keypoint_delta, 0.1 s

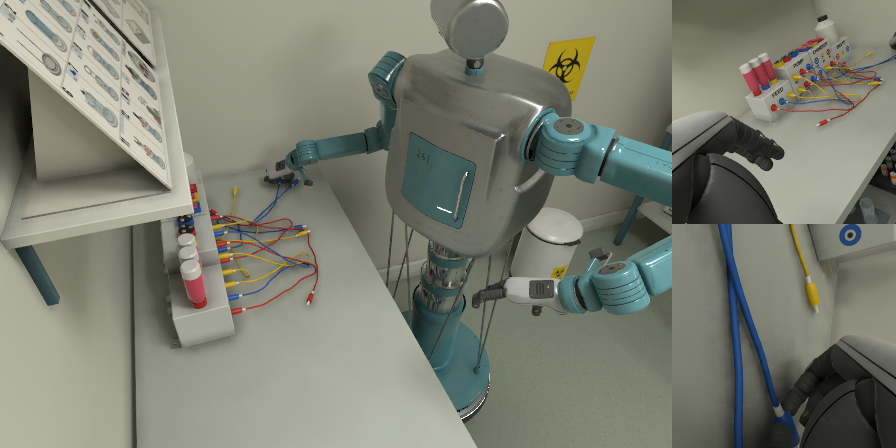R -201 978 1413, -2 85 53, -100 0 -4, 2, tips 18 34 105, 18 59 107, 6 44 73. L 334 727 627, -9 92 37, 98 15 -15, 96, tips 15 12 123, 21 -106 124, 4 -106 125. Base. Camera 978, 0 64 77, 100 0 0

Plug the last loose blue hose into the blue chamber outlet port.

R501489500496500500505500500t501508496i502491496m500500497 L500500500 B500500500
